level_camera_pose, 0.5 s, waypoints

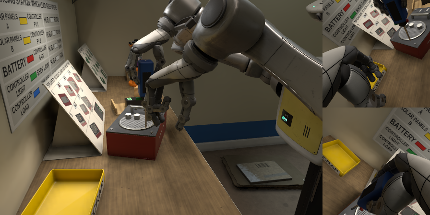R -41 170 671, -1 100 0, -97 -1 -24, 36, tips 15 26 134, 24 77 135, 7 78 135, -12 77 131. L 21 207 453, -1 100 0, 85 0 -52, 34, tips 14 -26 134, 26 -76 135, 7 -76 135, -11 -44 71. Base. Camera 1271, 1 36 93, 100 -2 0
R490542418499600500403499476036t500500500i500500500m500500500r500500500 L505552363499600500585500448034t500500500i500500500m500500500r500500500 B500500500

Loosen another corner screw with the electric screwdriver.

R464542422499600500403499476021t505544481i499473491m499486495r501493498 L505552363499600499585500448034m501499500
